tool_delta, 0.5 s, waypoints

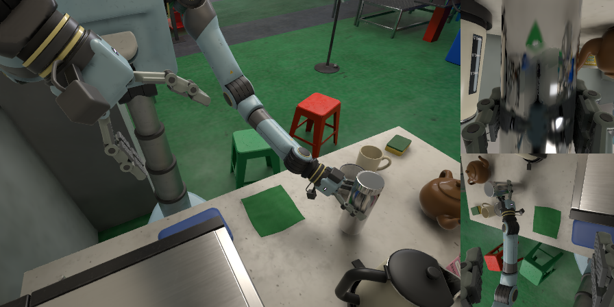R -91 214 278, 51 85 17, -74 53 -42, 104. L 344 631 443, 77 34 -54, 57 0 82, 66. Camera 768, -5 67 74, 100 7 0

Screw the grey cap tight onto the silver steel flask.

R500500500500500500500 L411365379542499545490
